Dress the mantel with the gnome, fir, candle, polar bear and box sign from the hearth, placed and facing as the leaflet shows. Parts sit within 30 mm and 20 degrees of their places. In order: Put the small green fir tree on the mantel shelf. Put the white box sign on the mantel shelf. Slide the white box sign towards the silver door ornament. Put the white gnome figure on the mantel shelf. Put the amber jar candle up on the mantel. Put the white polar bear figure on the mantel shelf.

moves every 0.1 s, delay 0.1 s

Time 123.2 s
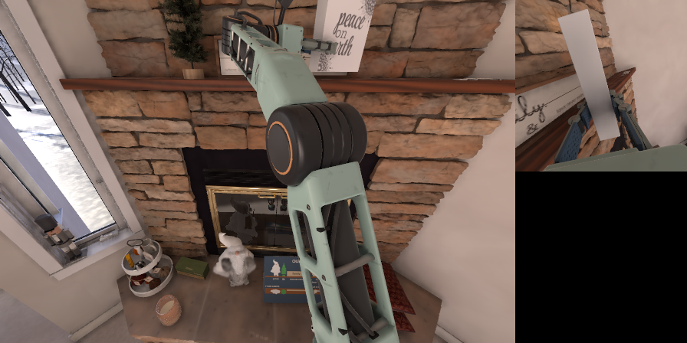C531 R552487411588504547547500412037e520520303 E500531

B499459496
B499460496
B500461496
B500461496
B499462496
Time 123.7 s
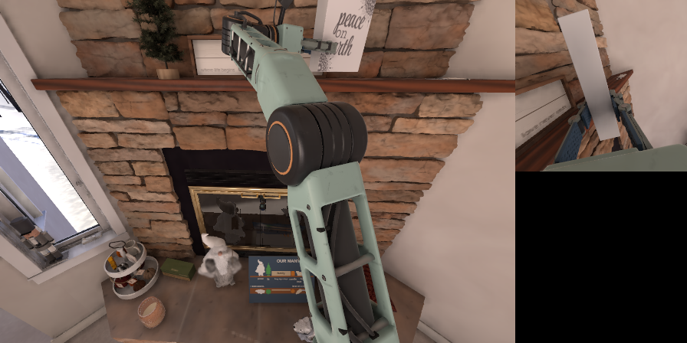C531 R552487411588504547547500412037e522520303 E500531

B499462496
B499463496
B500464497
B500466497
B500466497
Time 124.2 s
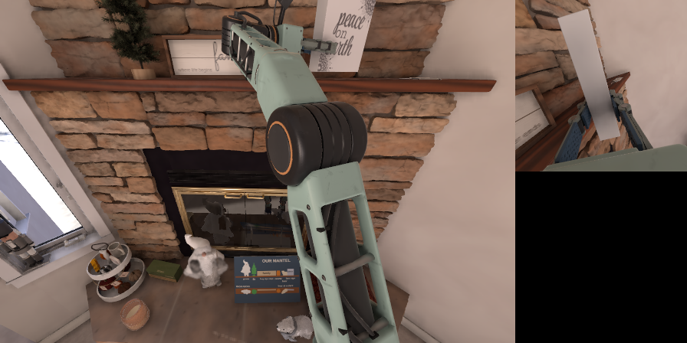C531 R552487411588504547547500412037e519520303 E500531

B499467496
B499469497
B499471497
B500472497
B500474497
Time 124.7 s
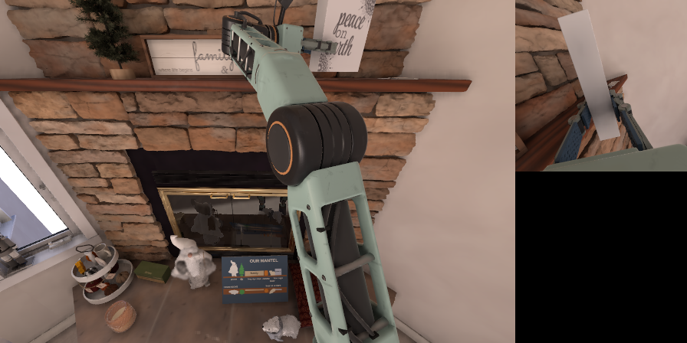C531 R552487411588504547547500412037e520520303 E500531

B500475498
B500477498
B500479498
R499499500 B499481498
B499483498
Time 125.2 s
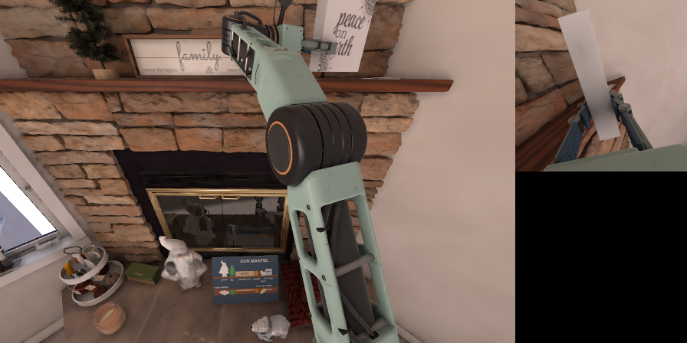C531 R552487411588504547547500412037e519520303 E500531

B500485498
B500487499
B500489499
B500491499
B500493499
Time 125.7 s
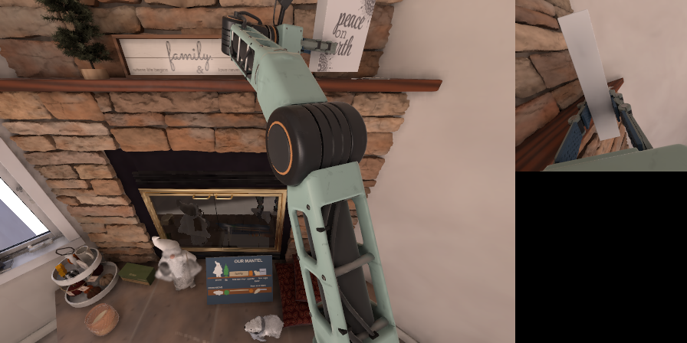C531 R552487411588504547547500412037e520520303 E500531

B500496500
B500498500
hold
hold
hold
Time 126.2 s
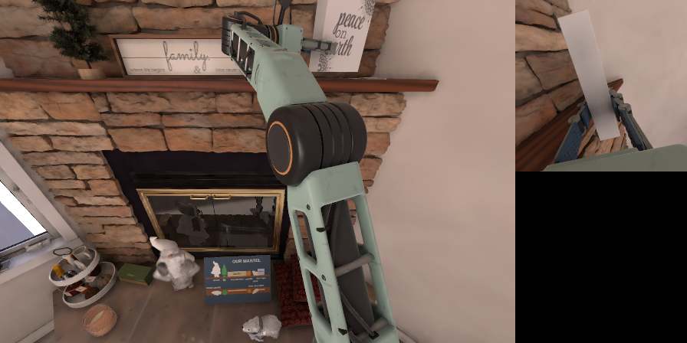C531 R552487411588504547547500412037e520520303 E500531

R501501511501497499500
R502502522501493499500
R505504530500492499500
R507504531500492499500
R509505531501492500500
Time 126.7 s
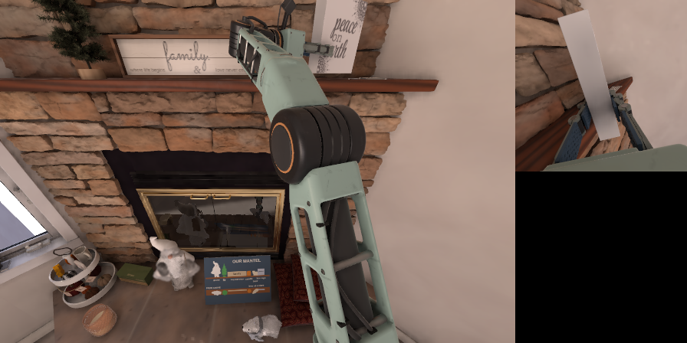C531 R553488421583504555555499417037e521521306 E500531

R511506528501493500500
R511507520501496499500
R509510513501498499500
R505511506
R502510500
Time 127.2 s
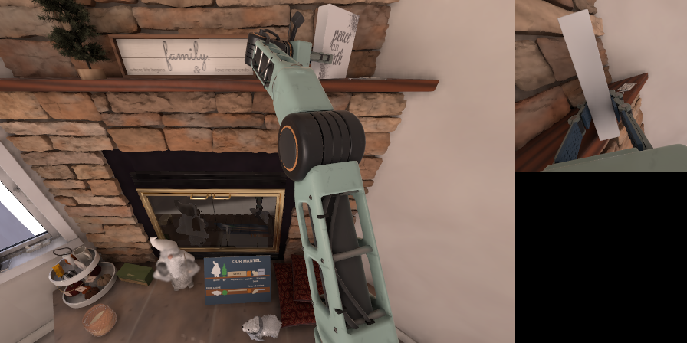C531 R558493432578504562562500422037e524524310 E500531

R499507499
R499507500498500500500
R499507501
hold
R499508501497500501525
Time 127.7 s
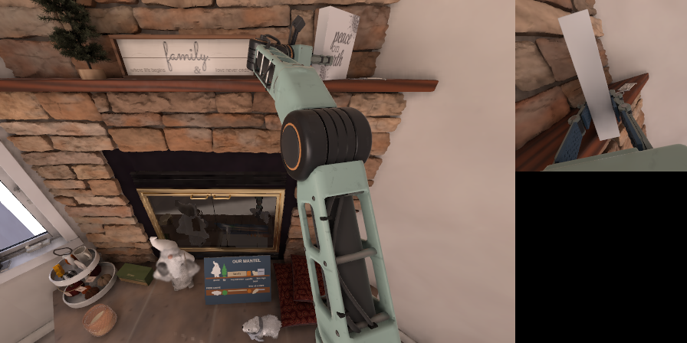C531 R559494432578502563563501422037e525522309 E500531

hold
hold
hold
hold
hold
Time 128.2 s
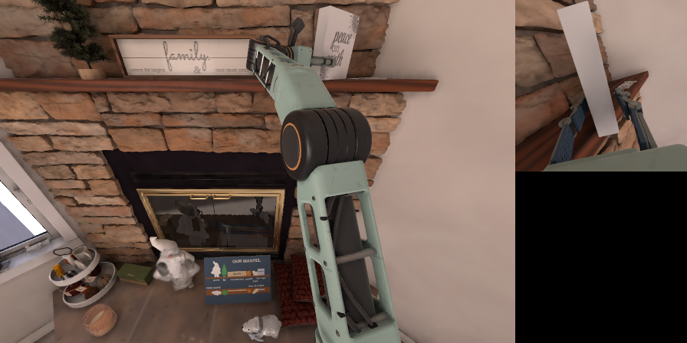C531 R558496433578504563563500422062e525522309 E500531

hold
R497500498499497500500
R494500496498494501500
R493499494498492501500
R492501495498492502500
R491501495498492502500
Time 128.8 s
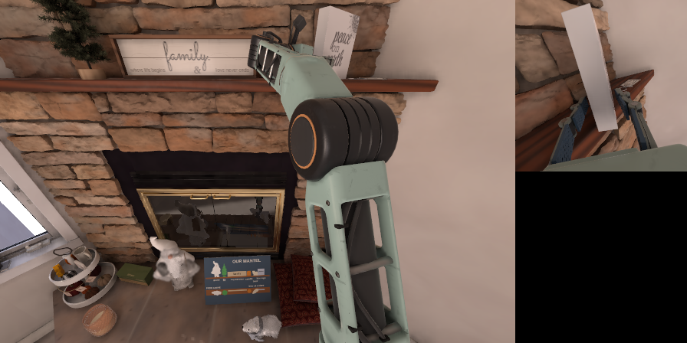C531 R556495431573506568568499427062e526519303 E500531

R491501495499492502500
R492501495499492502500
R492501495498492502500
R493500495498492502500
R494500494499491501500
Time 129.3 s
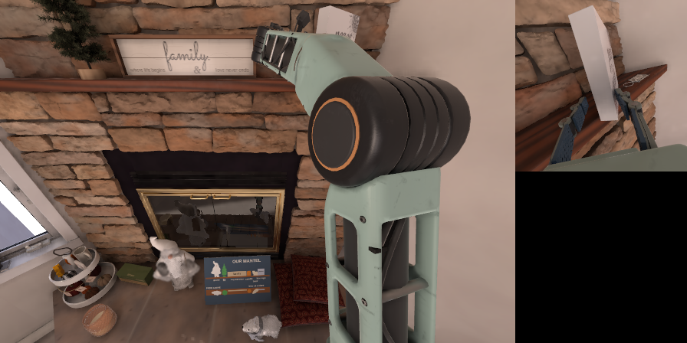C531 R551496428560510579579499439062e530513292 E500531

R499500493499491501500
R502500493499492501500
R504500493500492501500
R503500493500491501500
R504500492500491501500
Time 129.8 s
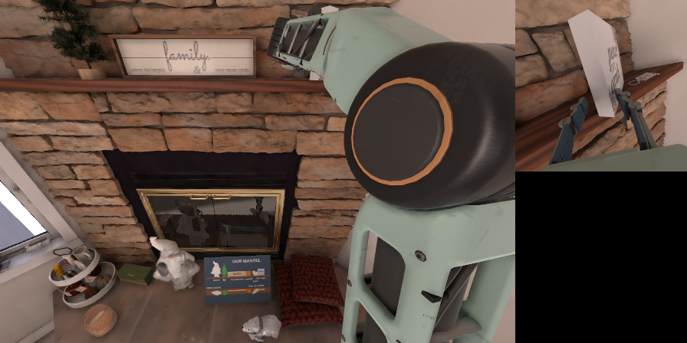C531 R551496425547511588588500453062e534509281 E500531

R503500492500492500500
R503500493500493500500
R502499494500493500500
R502499496
hold
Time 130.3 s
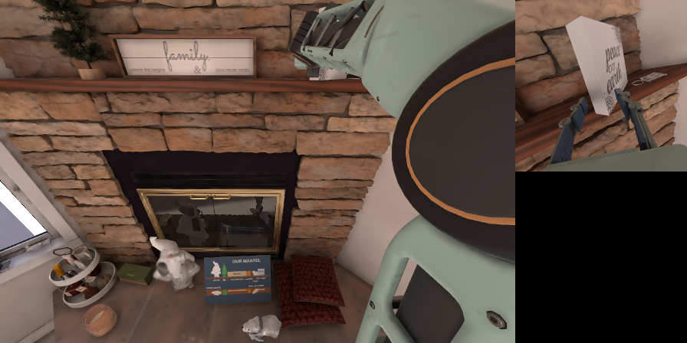C531 R552496421535511593594500465062e537507271 E500531

hold
R500500501500500501468
R500500500
hold
hold
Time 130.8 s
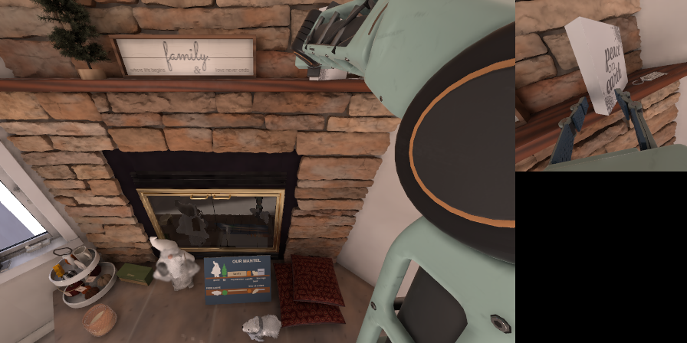C531 R552496421534511594594501466062e537507271 E500531

hold
hold
hold
hold
R500500501
R502500508
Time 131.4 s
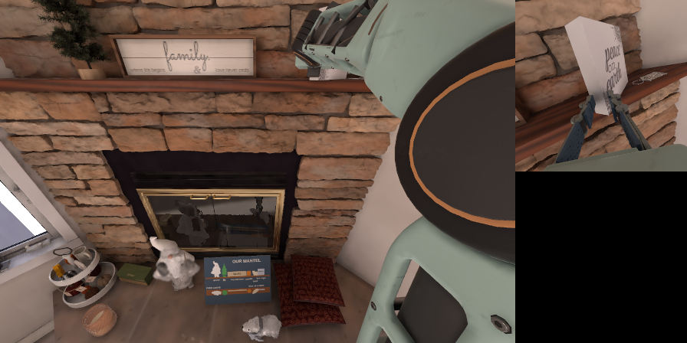C531 R552496421534511594594500466030e537507270 E500531

R503501515
R502502520500501499500
R501502520
R499501520
R500500520500501500500
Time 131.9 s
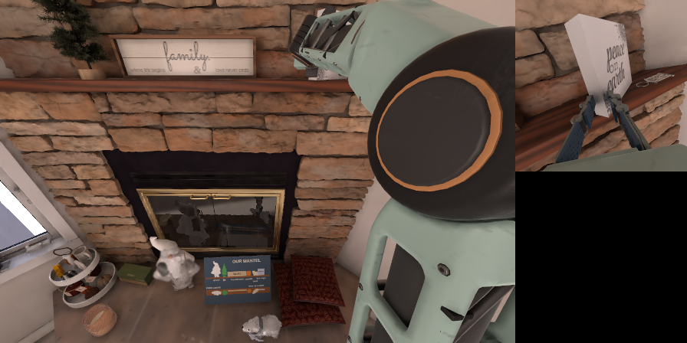C531 R553496428534511593594500465030e536508279 E500531

R500500520
R499501520
R500501520
R500501520500501500500
R500501521
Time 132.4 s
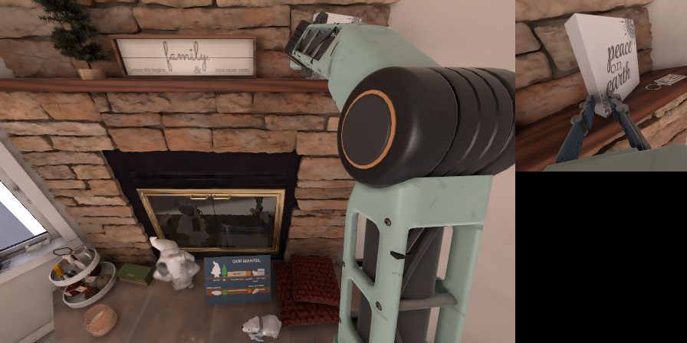C531 R553496438536512593593500464030e536512290 E500531

R499500520
R500500519
R500500517501500499500
R500500511
hold
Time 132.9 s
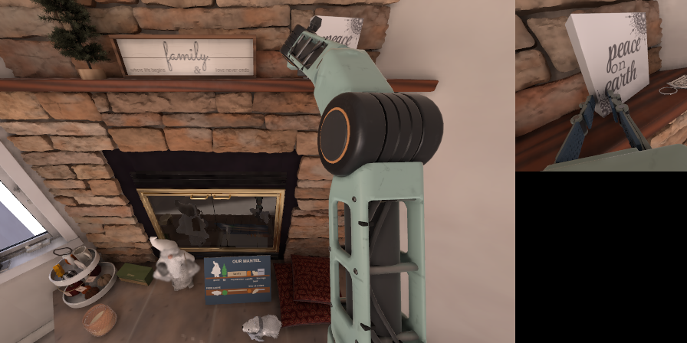C531 R553497449537512592593500463030e535518303 E500531

hold
R500500499
R501500500
R509499500500501501500
R517499500500502501500
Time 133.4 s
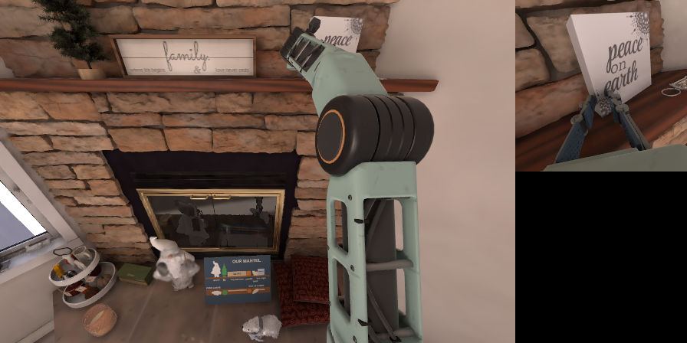C531 R553497450537511592593500463030e535518303 E500531

R523499500501503500500
R523499500501503500500
R522499500
R522498501500502500500
R523498500501503500500
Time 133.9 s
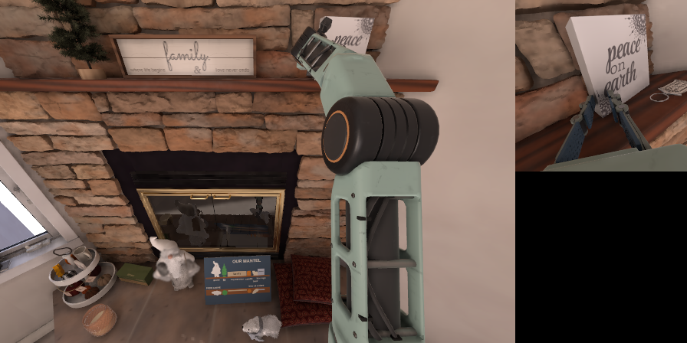C531 R563496450540511591592500460030e538519304 E500531

R522499500501503499500
R522498500500503499500
R522498500500502500500
R522499500501502500500
R522499500501503500500
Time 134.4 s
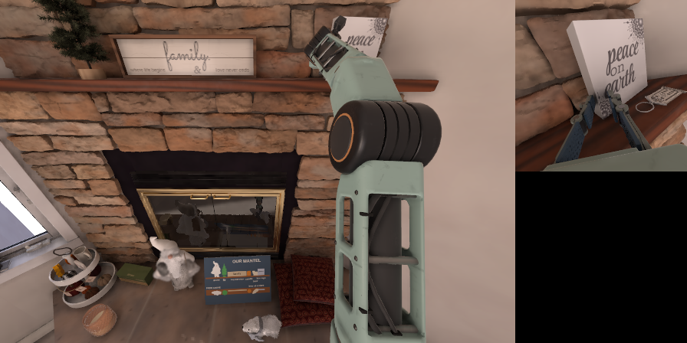C531 R574495451544510589590500456030e541520307 E500531

R522498501500503500500
R522498500500503500500
R522499500
R520499498501502500529
R508498488
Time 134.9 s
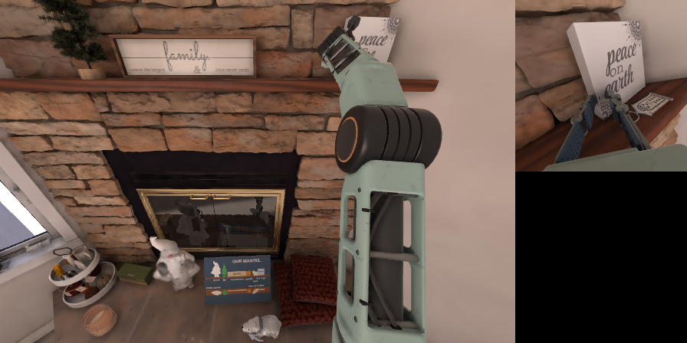C531 R587495451548510587587500452030e545522310 E500531

R497498476
R487497465
R485498460
R488499459
R490498460
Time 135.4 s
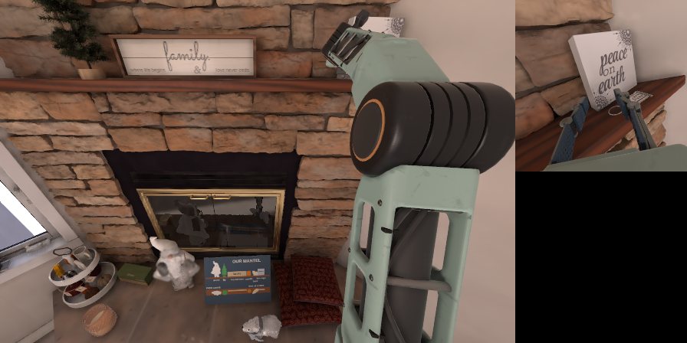C531 R585493437549508587587500451059e542513293 E500531

R489497461
R490497463
R493498470
R495499478
R497500489
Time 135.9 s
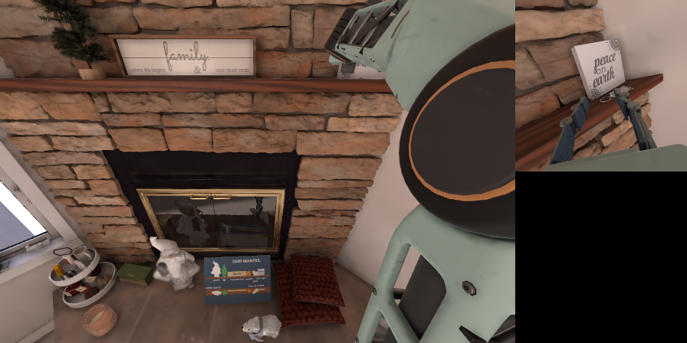C531 R580492417549507587587500451059e539507272 E500531

hold
hold
hold
hold
B500502501
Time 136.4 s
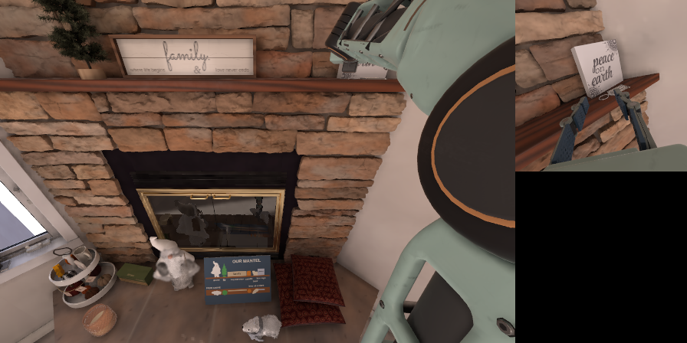C531 R579492414549508587587500451060e538507268 E500531

B500505502
B501508504
B501511506
B502515507
B502519509
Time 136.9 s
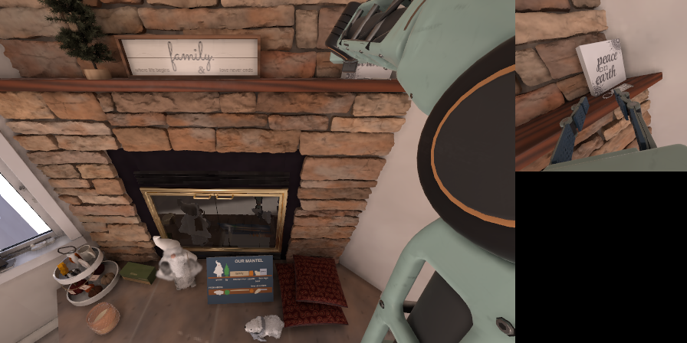C531 R579492414549508587587500451060e538507268 E500531

B502522510
B502524512
B502526513
B502529514
B503531515
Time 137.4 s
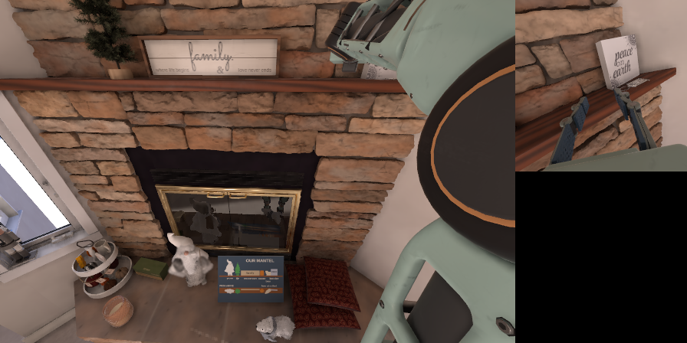C531 R579492414549508587587500451060e537507269 E500531

B503533516
B503535517
B503537518
B503537518
B503538519
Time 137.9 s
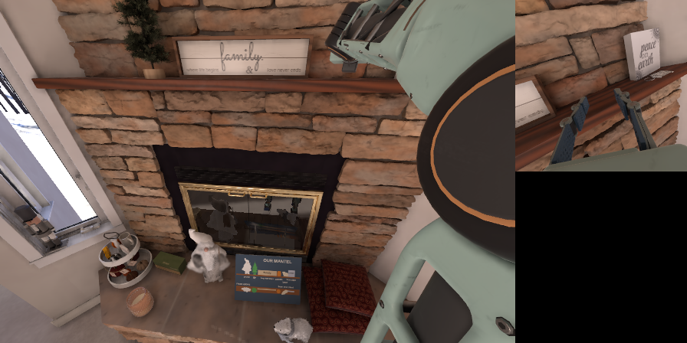C531 R579492414549508587587500451060e538507268 E500531

B503539519
B503540519
B503539519
B504539519
B504538519
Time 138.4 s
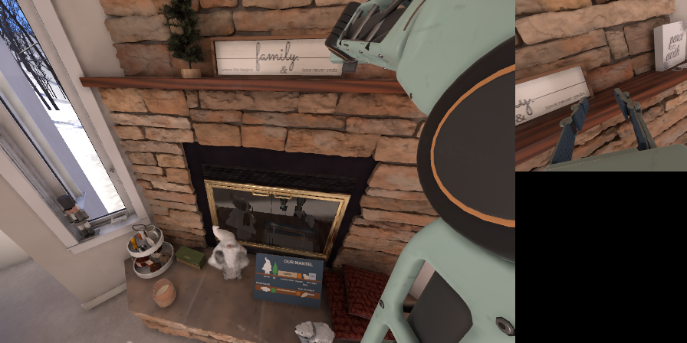C531 R579492414549508587587500451060e539507268 E500531

B503537518
B502535517
B503534516
B503532516
B503530515
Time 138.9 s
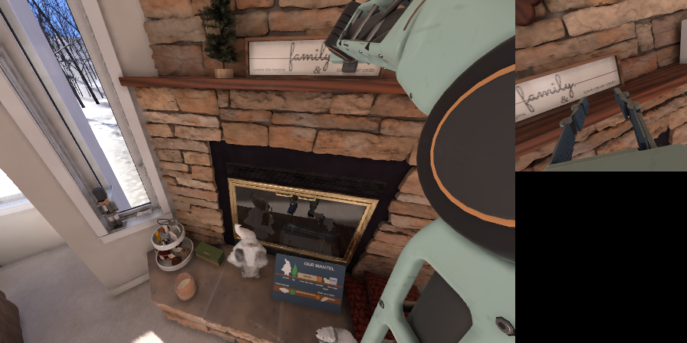C531 R579492414549508587587500450060e537507269 E500531

B502528514
B502526512
B502523511
B502520510
B502516508
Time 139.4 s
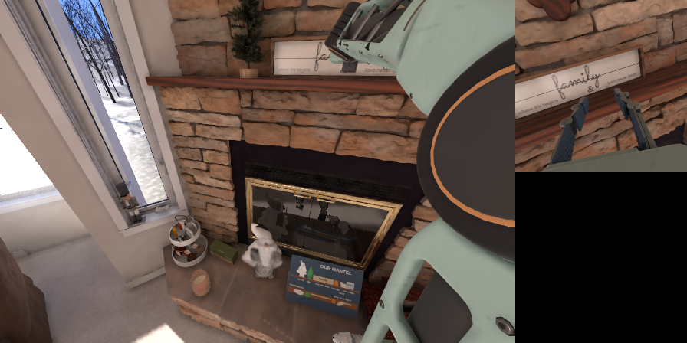C531 R579492414549508587587500450060e537507269 E500531

B501513506
B501510505
B501507504
B500504502
hold
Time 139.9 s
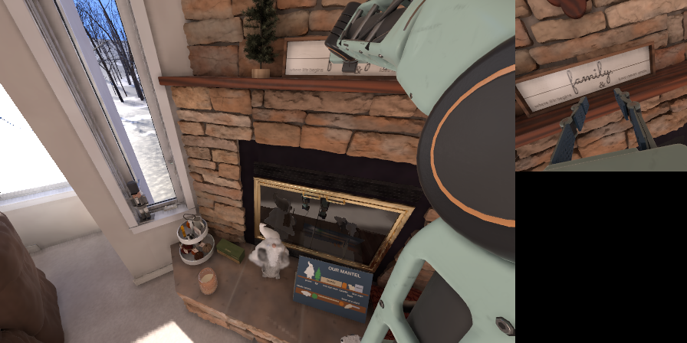C531 R579492414549508587587500450060e539507269 E500531

hold
hold
hold
hold
hold
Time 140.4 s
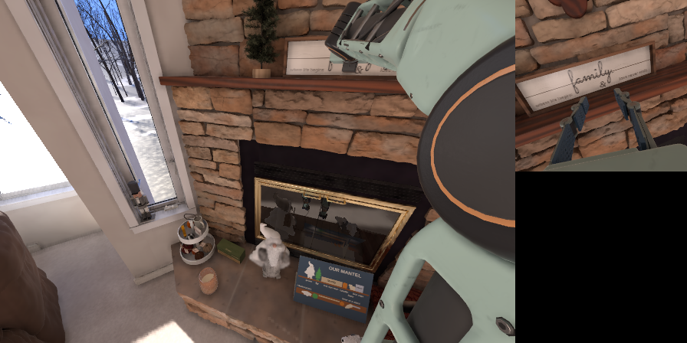C531 R579492414549508587587500451060e538507268 E500531

R500501500
R500504500e500504500
R500507500e500508500
R500511500e500512500
R500514500e500515500
R500518500e500519500
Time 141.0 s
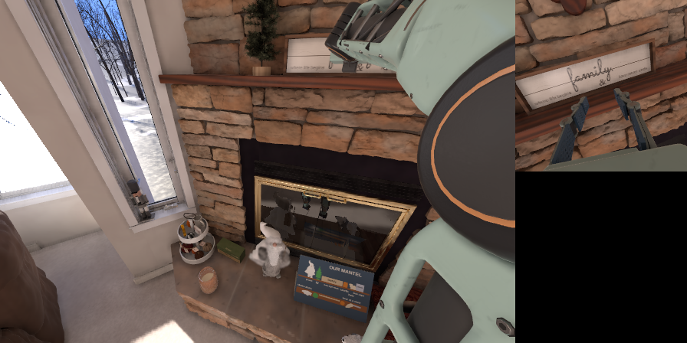C531 R579492414549508587587500451059e538507268 E500531

R500521500e500521500
R500524500e500521499
R500526500e500520499
R500524500e500520499
R499521500e500520500
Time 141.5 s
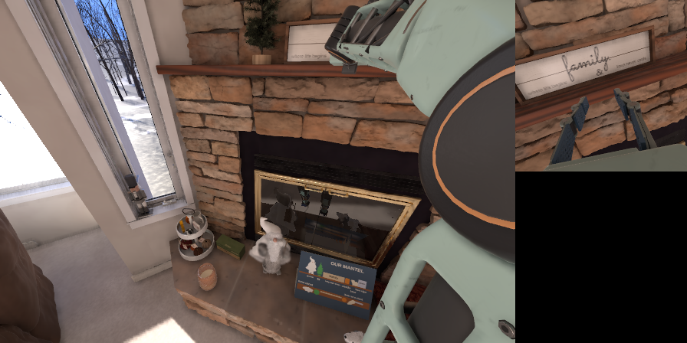C531 R579493414549508587587500450060e538507268 E500531

R499520500e500520500
R500520500e500520500
R501520500e500520500
R501520500e500520500
R500520500e500520500
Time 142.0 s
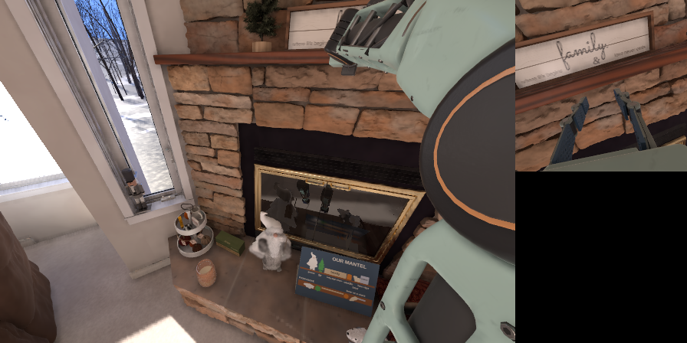C531 R579494414549508587587500450060e538507268 E500531

R499519500e500520500
R499520500e500520500
R500520500e500520500
R500520500e500521500
R500521500e500521500
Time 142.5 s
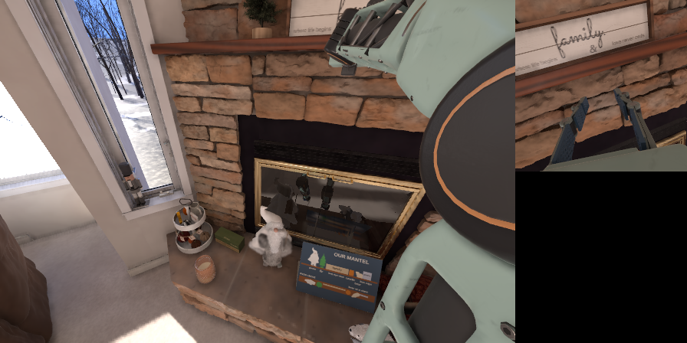C531 R579494414549508587587500451059e538507268 E500531

R500521500e500521500
R500520500e500521500
R500521500e500521500
R500521500e500521500
R500520500e500521500
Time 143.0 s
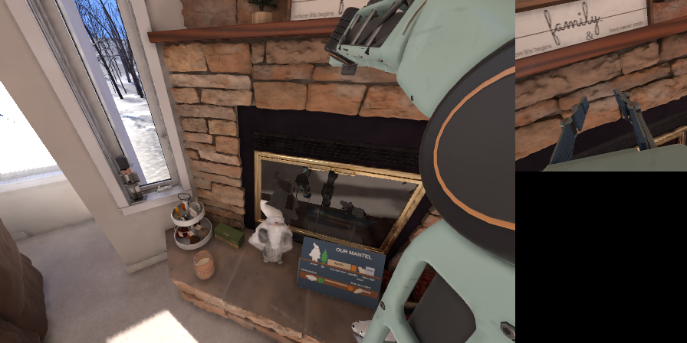C531 R579494414549508587587500451060e538507268 E500531

R500520500e500521500
R500522500e500521500
R500522500e500521500
R500522500e500521500
R500520500e500520500
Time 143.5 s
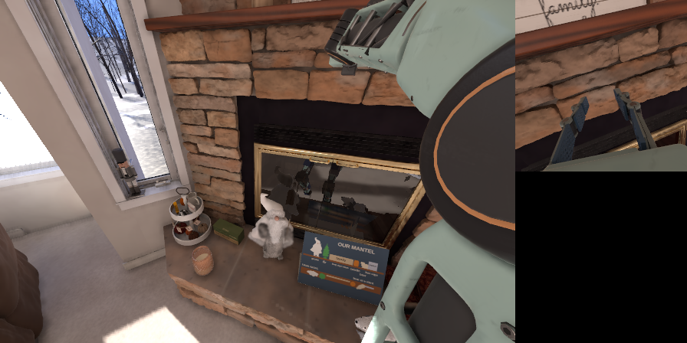C531 R579494414549508587587500451059e538507268 E500531

R500520500e500520500
R500519500e500521501
R500519500e500521501
R500521500e500521500
R500522500e500521500
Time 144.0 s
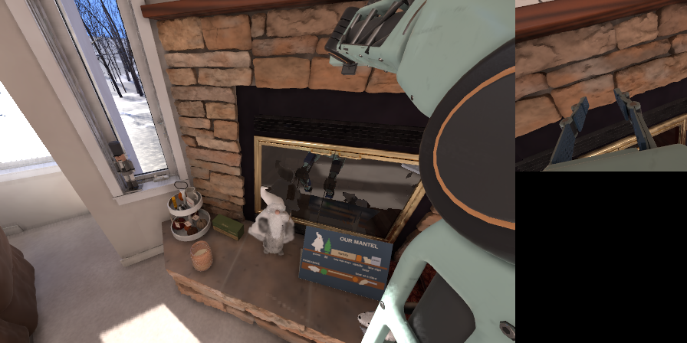C531 R579493414549508587587500451060e538508268 E500531

R500521500e500521500
R500520500e500521500
R500519500e500521501
R500516500e500521502
R500512500e500516501
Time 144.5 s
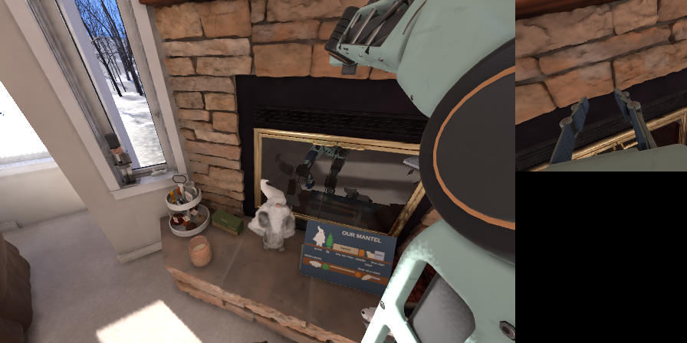C531 R579493414549508587587500451060e538507268 E500531

R500508500e500510501
R500504500
hold
hold
R495513502500502500540
